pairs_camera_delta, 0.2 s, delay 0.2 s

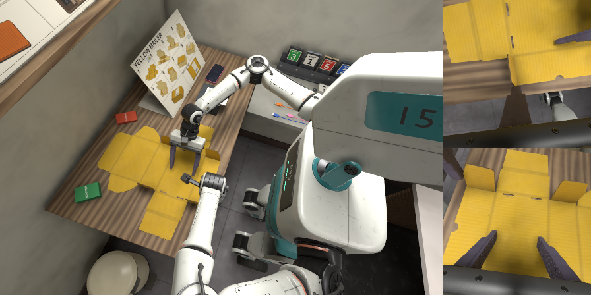R -163 90 906, -23 80 55, -95 -31 7, 88. L -58 217 812, -13 45 88, 30 -83 47, 0. Base. Camera 874, 9 -46 -88

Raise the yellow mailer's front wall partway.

R: position x=+0 y=+7 z=+13 rotation rx=+0.6 ry=+0.3 rz=-0.2 grip=+1 | L: position x=-31 y=-22 z=-20 rotation rx=-0.4 ry=+0.6 rz=-0.4 | base forward=+0 left=+0 turn_left=+0.0
